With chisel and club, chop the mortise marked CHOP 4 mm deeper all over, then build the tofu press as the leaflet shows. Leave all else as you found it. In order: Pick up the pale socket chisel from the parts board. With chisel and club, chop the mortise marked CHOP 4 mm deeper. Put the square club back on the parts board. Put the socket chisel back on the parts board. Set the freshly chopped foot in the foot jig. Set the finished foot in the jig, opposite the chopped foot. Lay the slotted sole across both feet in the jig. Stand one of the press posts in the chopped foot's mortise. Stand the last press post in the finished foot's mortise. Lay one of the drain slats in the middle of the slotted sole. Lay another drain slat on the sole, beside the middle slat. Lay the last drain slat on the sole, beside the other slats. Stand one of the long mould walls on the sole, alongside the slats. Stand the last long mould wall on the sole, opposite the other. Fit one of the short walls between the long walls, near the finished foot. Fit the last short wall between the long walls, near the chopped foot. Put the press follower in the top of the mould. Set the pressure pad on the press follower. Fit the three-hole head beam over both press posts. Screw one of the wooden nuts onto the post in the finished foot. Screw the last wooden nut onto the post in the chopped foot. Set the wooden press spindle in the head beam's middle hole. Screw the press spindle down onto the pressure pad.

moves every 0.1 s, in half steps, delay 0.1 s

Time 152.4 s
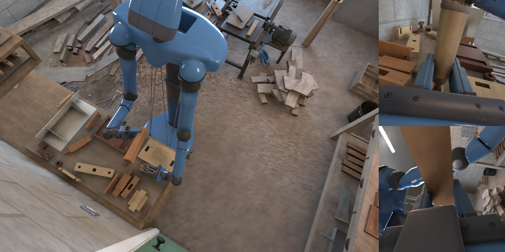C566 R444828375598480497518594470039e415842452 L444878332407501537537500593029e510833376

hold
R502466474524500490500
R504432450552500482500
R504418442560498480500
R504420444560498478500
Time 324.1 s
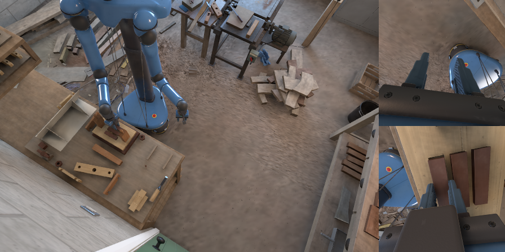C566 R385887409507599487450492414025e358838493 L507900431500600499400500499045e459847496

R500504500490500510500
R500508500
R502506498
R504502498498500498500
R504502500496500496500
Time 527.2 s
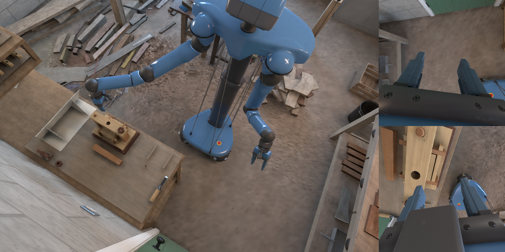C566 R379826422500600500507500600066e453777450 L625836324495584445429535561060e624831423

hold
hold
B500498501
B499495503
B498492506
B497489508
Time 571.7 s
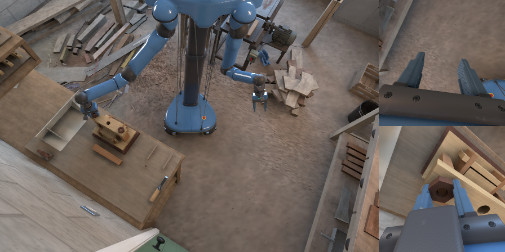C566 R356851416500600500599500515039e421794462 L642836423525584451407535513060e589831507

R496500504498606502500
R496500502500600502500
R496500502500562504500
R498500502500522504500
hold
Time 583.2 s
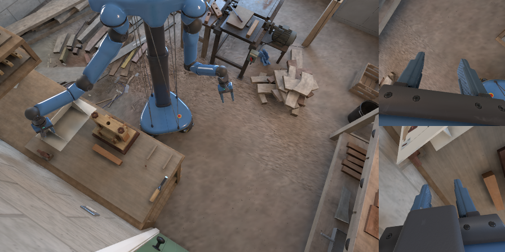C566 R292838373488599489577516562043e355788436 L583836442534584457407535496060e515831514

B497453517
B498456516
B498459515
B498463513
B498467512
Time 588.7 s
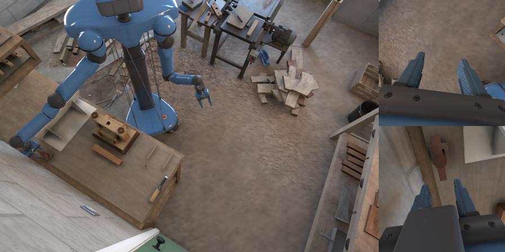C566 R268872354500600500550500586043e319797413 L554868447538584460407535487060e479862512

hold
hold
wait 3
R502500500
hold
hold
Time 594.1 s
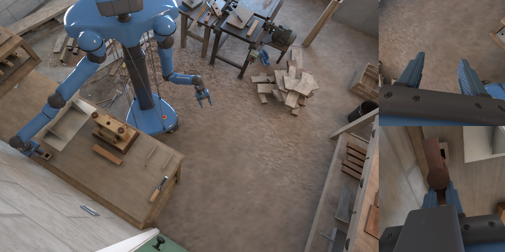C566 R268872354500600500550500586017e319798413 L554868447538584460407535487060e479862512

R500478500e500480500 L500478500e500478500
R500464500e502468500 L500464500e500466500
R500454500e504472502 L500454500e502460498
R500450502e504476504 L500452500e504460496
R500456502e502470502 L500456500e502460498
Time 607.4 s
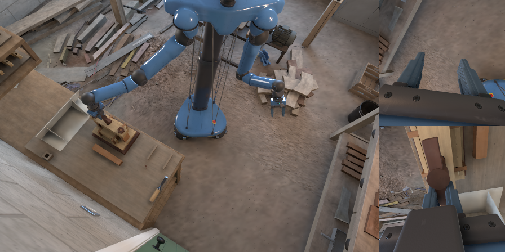C566 R374835406500600500450500413017e441783448 L672836413526584452407535511060e617831495

R500498500
hold
R500500500
R500504500
R500508500
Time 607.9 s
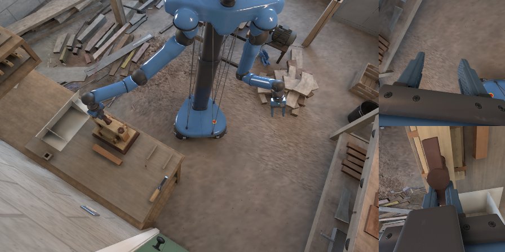C566 R374836406500600500450500413017e441783448 L672836413526584452407535511060e617831495

R500514500
R502512502500508500500
R504506506500524500500
R506502508500534500500
R508502508500538500500
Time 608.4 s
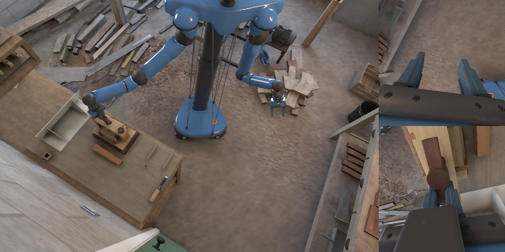C566 R374838406500600500440500420017e441784449 L672836413526584452407535511060e617831495

R508502508500540500500
R508502506500538500500
R508502506500538500500
R508502506500538500500
R508502504500538500500
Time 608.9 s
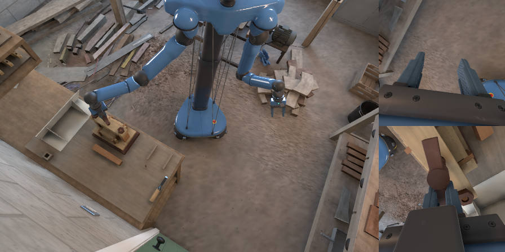C566 R376838408500600500414500449017e443789451 L672836413526584452407535511060e617831495

R510502504502538500500
R510502504500540500500
R510502502500538500500
R508502502502538500500
R510502502500538500500
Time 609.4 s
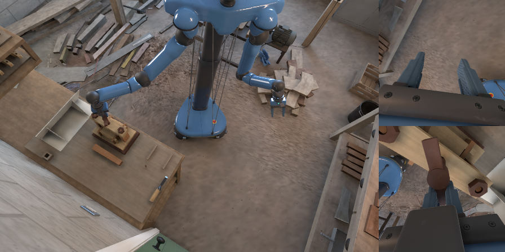C566 R379838409500600500402500480017e445791451 L672836413526584452407535511060e617831495

R510502502500538500500
R508502500502538500500
R508502500502538500500
R508502500500538500500
R508502498500538500500
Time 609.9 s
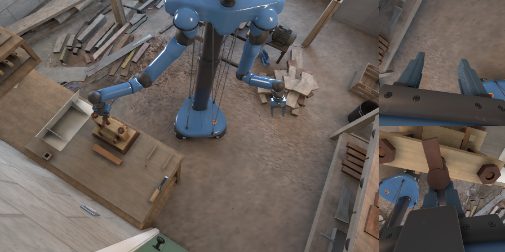C566 R381838409500600500401500516017e447794452 L672836413526584452407535511060e617831495

R508502498502538500500
R508502498500538500500
R508502496500538500500
R506502496502540500500
R506502496500540500500
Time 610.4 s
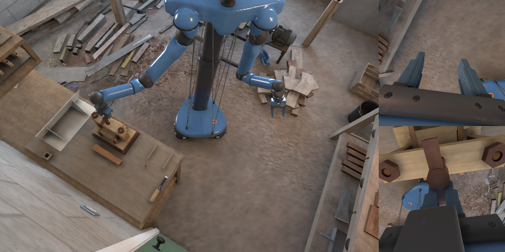C566 R384838408500600500416500554017e449796452 L672836413526584452407535511060e617831495

R506502496500538500500
R504502496500538500500
R504502496500538500500
R504500494500538500500
R504500494500538500500
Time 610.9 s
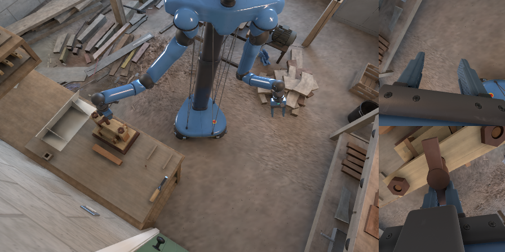C566 R386838406500600500440500580017e450797451 L672836413526584452407535511060e617831495

R502500494500538500500
R502500494500538500500
R502500494500540500500
R500500494500540500500
R500500494500538500500
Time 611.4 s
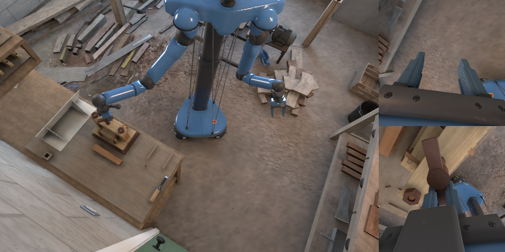C566 R387838404500600500473500596017e451797450 L672836413526584452407535511060e617831495

R498500496500530500500
R498500500
hold
hold
R498500504500500500527
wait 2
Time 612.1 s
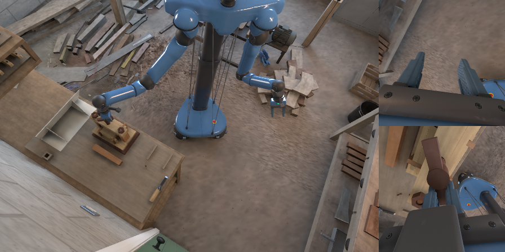C566 R388839403500600500486500599017e451796449 L672836413526584452407535511060e617831495

hold
R496500502
hold
hold
hold
R502488500
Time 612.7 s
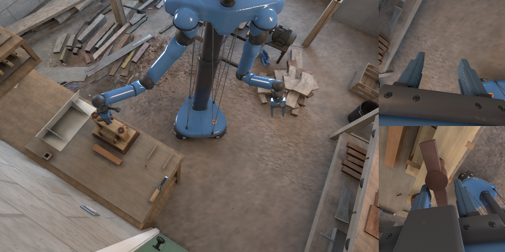C566 R387839404500600500486500599044e451796449 L672836413526584452407535511060e617831495

R502468500
R498460508498500504460
R494470522492500512460
R492484534486500518460
R490490538484500522500
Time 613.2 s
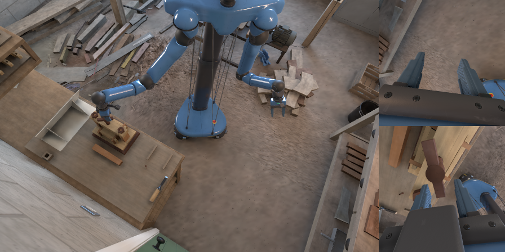C566 R386832406494600496486503599039e453801453 L672836413526584452407535511060e617831495

R494494530488500518468
R498498514494500510500
R500514502
R500540498
R510544488
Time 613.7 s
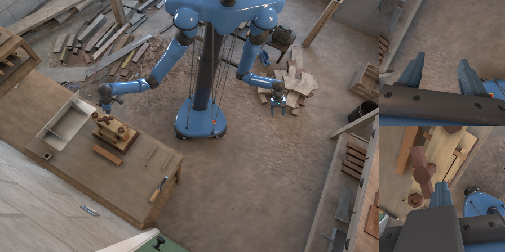C566 R385831411483598488485510598000e457807458 L672836413526584452407535511060e617831495

R528524472502496500500
R532504456502494500500
R522498444500494500500
R504500440500494502500
R484502442500494502500
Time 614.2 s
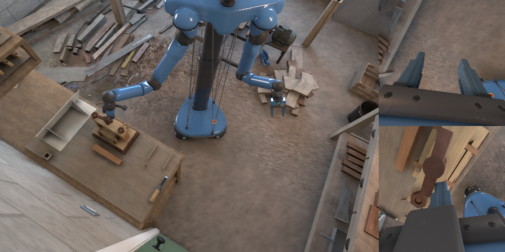C566 R391838401483598488481508598000e460806453 L672836413526584452407535511060e617831495

R464502450500494500500
R450500464500494500500
R440500484500496502500
R438500506500496502500
R444500524500494502500
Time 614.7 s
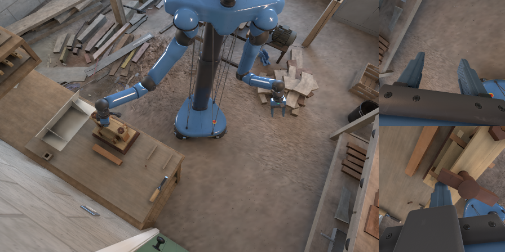C566 R381838391483598489477507597000e452795447 L672836413526584452407535511060e617831495

R454498542500494502500
R470500554500494500500
R486500560500494502500
R508502560502494502500
R528502556502494500500
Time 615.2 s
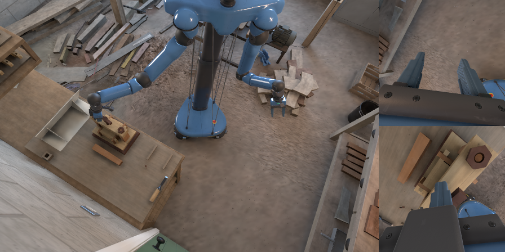C566 R370838404483598488471507595000e448796454 L672836413526584452407535511060e617831495

R544502544502496500500
R556502528502496500500
R562504508502494500500
R562502486502494500500
R552502468502494500500
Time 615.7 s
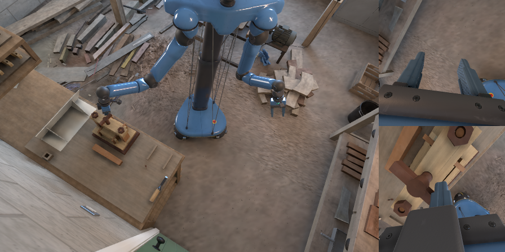C566 R382839412483598488467505594000e456807459 L672836413526584452407535511060e617831495

R540502452500494500500
R522504442500494500500
R504502438502494500500
R484500442502494500500
R464500450500494500500
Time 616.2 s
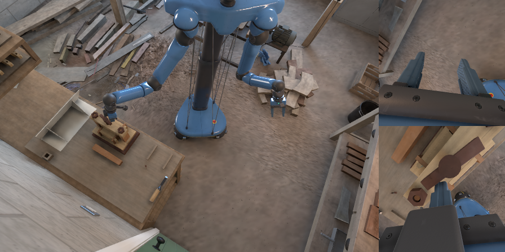C566 R390840399483598489461504592000e460807453 L672836413526584452407535511060e617831495

R450502466
R440500484500496500500
R440500504500494502500
R442500522500494502500
R454500540500494502500
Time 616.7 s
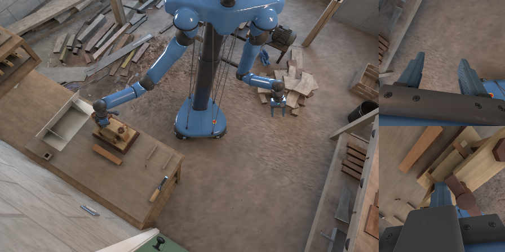C566 R376840392483598489456503590000e448792447 L672836413526584452407535511060e617831495

R468500552500494502500
R486500562500494502500
R508500562500494500500
R528502556500494500500
R542502546502494500500
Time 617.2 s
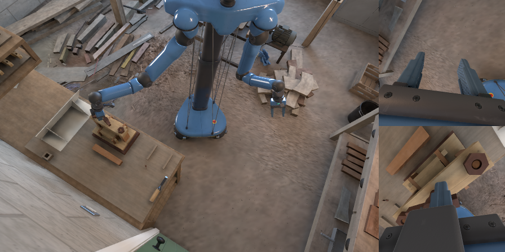C566 R371841405483598488452502588000e448797454 L672836413526584452407535511060e617831495

R556504528502494500500
R562502508502496500500
R562502486502496500500
R554502468502494500500
R540504454502494500500
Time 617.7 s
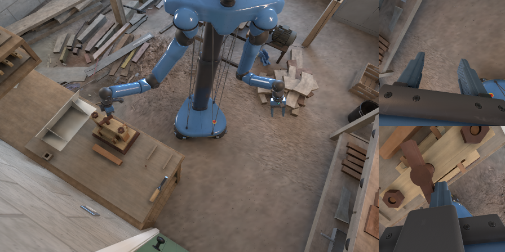C566 R385841411483598488448501585000e459809459 L672836413526584452407535511060e617831495

R524504444502494500500
R504502438502494500500
R484500440500494500500
R466500450500494500500
R450500464500494502500
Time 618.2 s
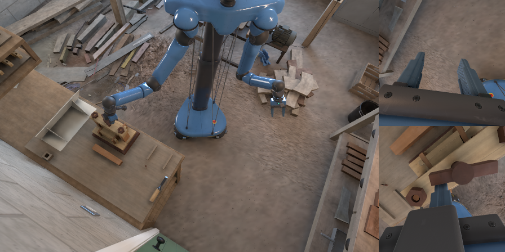C566 R388842395483598489442500582000e457802449 L672836413526584452407535511060e617831495

R442500482500494502500
R438500502
R452500512500496500500
R476498510
hold
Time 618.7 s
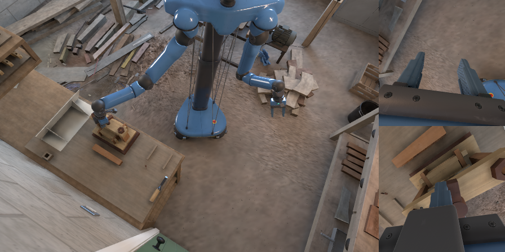C566 R375842393484598489439499579000e448791447 L672836413526584452407535511060e617831495

hold
hold
R484500520500498502500
R470502542500496502500
R476502560500494500500
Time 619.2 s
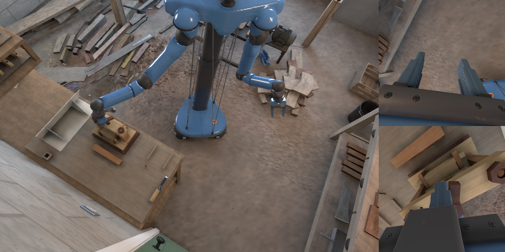C566 R373842395483598489438498578000e447792449 L672836413526584452407535511060e617831495

R494502564500494500500
R516502562502494500500
R534502552502494500500
R550502536
R560502518502496500500
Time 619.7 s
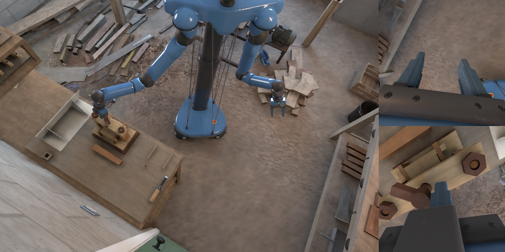C566 R374843410483598488434498575000e451801457 L672836413526584452407536511060e617831495

R562502498502494500500
R558504480502494500500
R546504462502494500500
R534502448502494500500
R514502440500494500500
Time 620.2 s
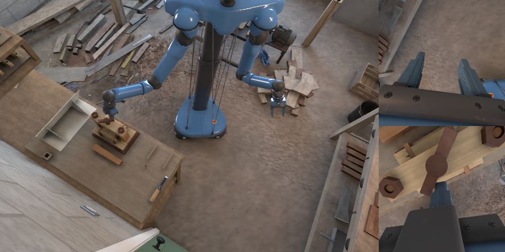C566 R389843408483598489430496572000e461810458 L672836413526584452407535511060e617831495

R496502438500494500500
R474500444500494500500
R458500456500494502500
R446500474500494502500
R440500490500494500500
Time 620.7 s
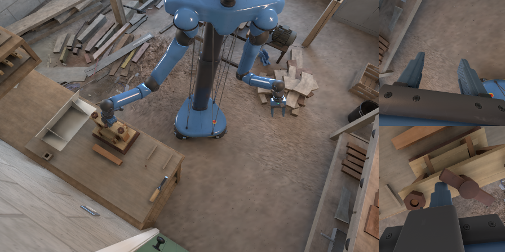C566 R384844392483598488426495567000e454799448 L672836413526584452407535511060e617831495

R440500512500496500500
R446500530500496502500
R460500546500494502500
R474500556500494502500
R494500562502494502500
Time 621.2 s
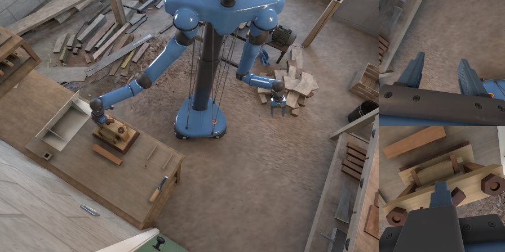C566 R372845397484598488423495564000e447792449 L672836413526584452407535511060e617831495

R516502562502494502500
R534502550
R550502538502496500500
R560502520502494500500
R562504500502494500500
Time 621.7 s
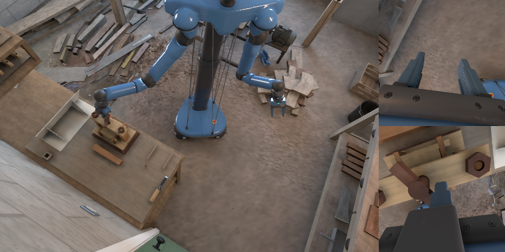C566 R378845412483598488420493560000e456807459 L672836413526584452407535511060e617831495

R558504478502494500500
R550502462502494500500
R534502448502494500500
R516502440500494500500
R494502440500494500500
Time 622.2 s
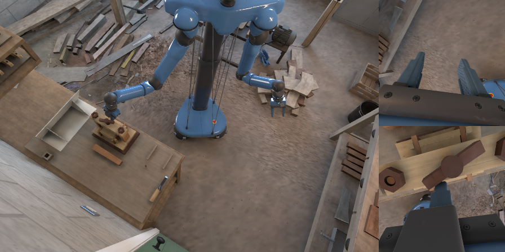C566 R390845405482598489417491555000e462810457 L672836413526584452407535511060e617831495

R476502444500494500500
R458500456500494500500
R452500470500494500500
R466498486
hold
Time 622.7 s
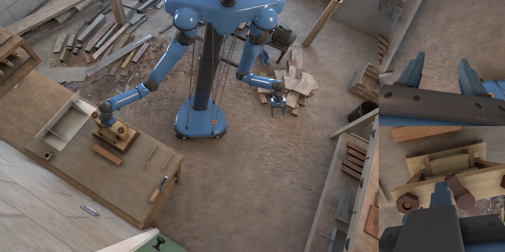C566 R383846391483598489414491551000e455799448 L672836413526584452407535511060e617831495

hold
hold
hold
R500480500
R500460502502498498540
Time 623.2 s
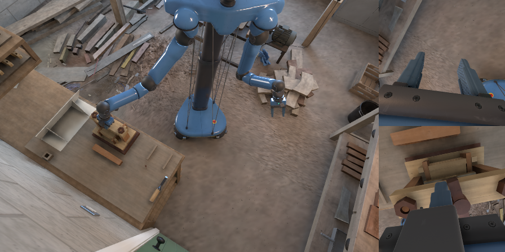C566 R382846391483598488414491550000e454798447 L672836413526584452407535511060e617831495

R498464516506492494540
R496482532510488488540
R494492540514484482540
R494500542514482482540
R496512532512486486532
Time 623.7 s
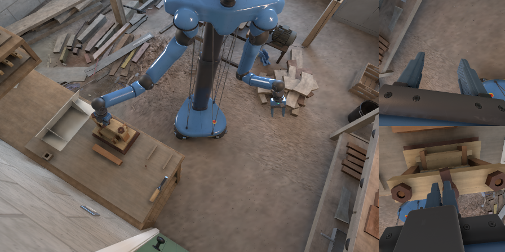C566 R381839397492600494409495542016e449793447 L672836413526584452407535511060e617831495

R498524522508490490500
R500532510
R500534504
R502520500
R500506500
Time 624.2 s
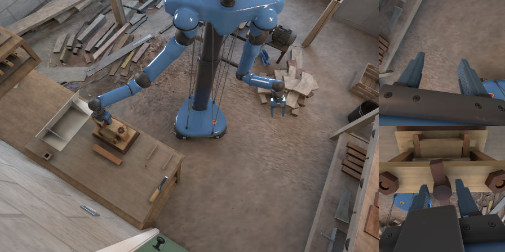C566 R380846402500600500406500535048e446789448 L672836413526584452407535511060e617831495

R500500500
R500498500500500500460
R500498500500500500460
R500500500500500500460
hold
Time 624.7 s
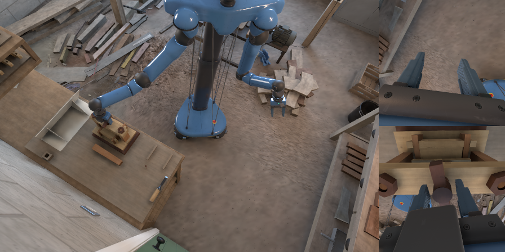C566 R380847402500600500406500535040e446789448 L672836413526584452407535511060e617831495

R500500500500500500460
hold
R500498500500506500500
R500498500500538500500
R500500500500574500500
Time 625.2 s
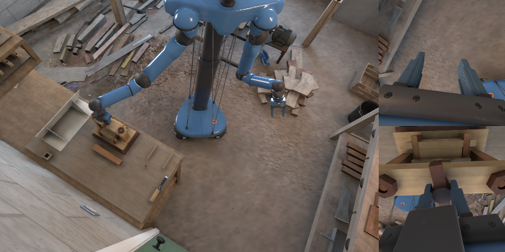C566 R380847402500600500408500540031e446789448 L672836413526584452407535511060e617831495

R500500500500590500500
R500500500500592500500
R500500500500592500500
R500500500500594500500
R500500500500594500500
